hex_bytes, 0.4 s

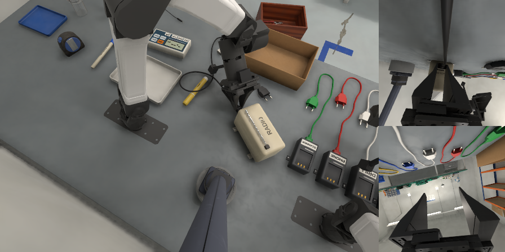R 502 481 243, 35 38 86, -92 -4 39, 75. L 145 563 319, 29 68 -67, 93 -2 38, 19. Camera 590, 0 91 41, 100 0 0

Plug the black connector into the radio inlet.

8008008008008008000007C97FE83C8027F7802E1D
